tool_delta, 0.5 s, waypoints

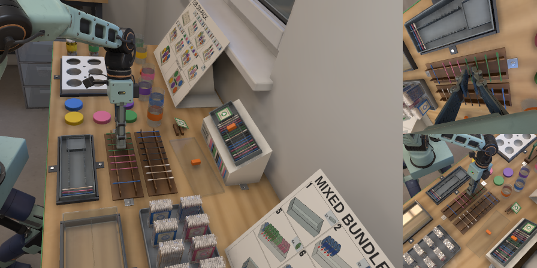R -117 655 728, 10 94 -32, -27 34 90, 12. Camera 701, 11 63 77, 98 -18 0

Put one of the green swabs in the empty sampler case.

R499497516500500500500
